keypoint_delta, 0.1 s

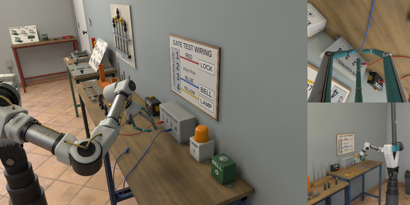R -47 634 1164, 52 80 31, -66 15 73, 27, tips 0 -19 200, 17 9 199, -19 10 200. Base. Camera 720, -3 39 92, 100 7 0

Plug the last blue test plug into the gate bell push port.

R445496469506490512501505487t500500500i500500500m503499500 B500500500
